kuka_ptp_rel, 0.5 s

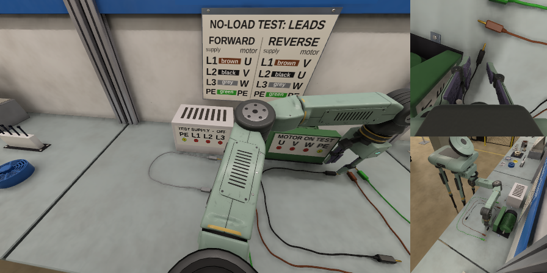R joints 6 107 87 80 80 97 165, 638 -420 62, 10 3 -99, -95 -31 -10, 34. Torso joints 588. Base. Head 7 40. Camera 240 10 477, 76 9 -64, 12 -99 0

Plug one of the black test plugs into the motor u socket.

PTP_REL {A1 -0.43, A2 -2.66, A3 2.10, A4 1.65, A5 2.26, A6 -2.82, A7 -0.36}
